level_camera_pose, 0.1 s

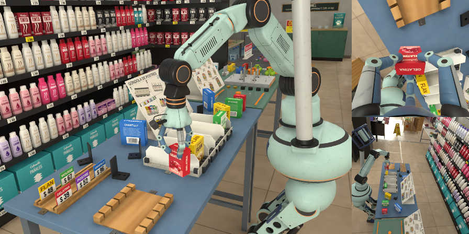R -10 425 839, -1 100 0, -25 -1 97, 42, tips 0 -27 146, 24 12 145, -28 16 147. Base. Camera 565, -1 35 94, 100 3 0
R498606460499600500475499597042t500500500i500500500m500500500 B500500500

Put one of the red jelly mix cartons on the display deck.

R499592464499600501461499592027t500505498i492500498m513492495
